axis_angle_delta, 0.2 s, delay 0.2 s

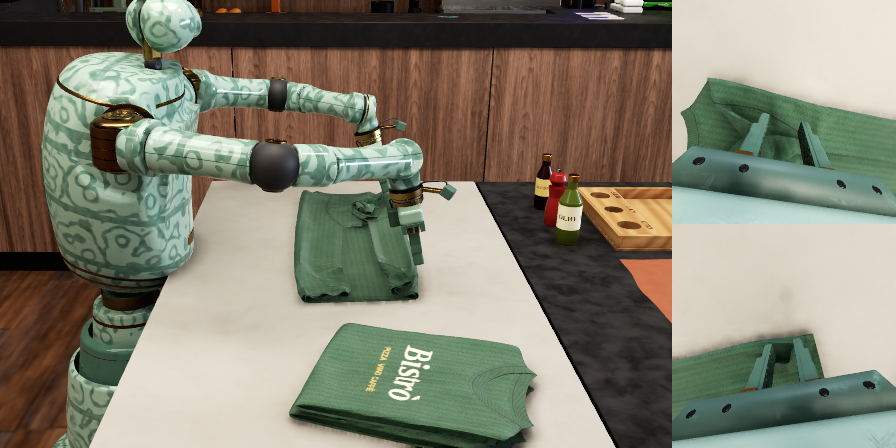R 664 -160 78, 20 1 -98, 3 -100 -1, 27. L 606 280 86, 31 2 -95, 4 -100 0, 41. Base. Camera 542 -1663 728, -3 93 -36, 100 3 0

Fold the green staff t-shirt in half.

right position: 0.4 0.2 0.0; rotation: -0.19 0.98 0.03 1.3; gripper: 2.5
left position: 0.7 0.0 -0.2; rotation: 0.05 1.00 -0.04 3.2
base: 0.0 0.0 0.0
